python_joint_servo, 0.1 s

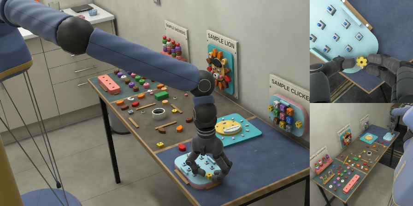R joints 105 98 -138 57 -60 15 124, 261 -1112 832, 0 0 -100, 34 -94 0, 25, tips 0 -25 158, 15 23 160, -15 23 160. Torso joints 822. Base. Camera -620 -1880 1735, 59 67 -45, 71 -70 -11
arm.servo_j([1.841, 1.705, -2.413, 0.993, -1.052, 0.265, 2.172])
arm.gripper.move(0.025)
arm.move_thumb(0.000, -0.025, 0.158)
arm.move_index(0.015, 0.023, 0.160)
arm.move_middle(-0.015, 0.023, 0.160)
torso.move(0.822)
base.move(0.000, 0.000, 0.000)

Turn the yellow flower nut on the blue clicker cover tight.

arm.servo_j([1.777, 1.695, -2.377, 0.998, -1.033, 0.284, 1.769])
arm.move_thumb(0.000, -0.024, 0.158)
arm.move_index(0.015, 0.022, 0.160)
base.move(0.000, 0.000, -0.001)
